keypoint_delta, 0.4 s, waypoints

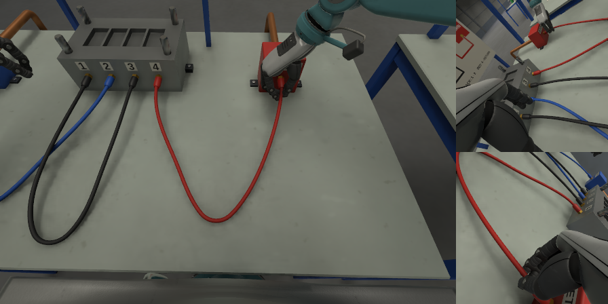R 127 366 386, 23 97 5, -97 23 2, 1, tips 18 40 124, 23 56 126, 7 55 126. L -413 255 291, 0 100 0, -78 0 -63, 96, tips 15 12 123, 21 -104 125, 4 -107 125. Base. Head 1 59. Camera 420, 0 86 52, 100 0 0

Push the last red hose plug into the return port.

R500498501518497500480505500t497489500i500508499m499508500 L500500500t500500500i500498499m500500500 B500500500 E500500
